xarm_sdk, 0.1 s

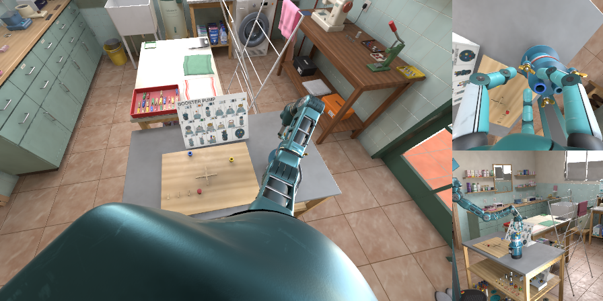R 663 90 305, 7 -5 -100, -70 -72 -1, 42, tips 0 -31 153, 24 14 152, -26 15 152. Base. Head 34 57. Camera 87 39 934, 45 31 -84, 56 -83 0
arm.set_servo_cartesian([663.0, 90.3, 305.1, -179.3, -4.7, -44.1])
arm.set_gripper_position(242)
arm.move_thumb(0.0, -31.1, 152.9)
arm.move_index(23.5, 13.6, 152.5)
arm.move_middle(-25.8, 14.9, 152.3)
base.move(0.0, 0.0, 0.0)
head.move(34.4, 57.2)

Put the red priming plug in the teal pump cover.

arm.set_servo_cartesian([663.3, 90.4, 304.8, -179.4, -4.7, -44.1])
arm.set_gripper_position(429)
arm.move_thumb(0.0, -48.0, 152.8)
arm.move_index(42.5, 24.6, 152.4)
arm.move_middle(-42.3, 24.4, 152.3)
